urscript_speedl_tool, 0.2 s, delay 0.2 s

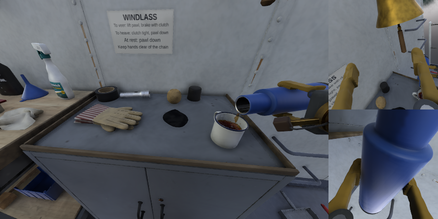R 344 147 282, 17 23 96, -9 -96 25, 73. L -4 -213 279, 81 7 58, 57 5 -82, 100. Camera 280, 0 54 84, 100 0 0

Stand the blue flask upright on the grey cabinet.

speedl(in_tool([-0.004, -0.028, 0.008, 0.20, 0.18, 0.63]), a=5) # right
rq_move(94) # right
speedl(in_tool([0.000, 0.000, 0.000, 0.00, 0.00, 0.00]), a=5) # left
rq_move(0) # left
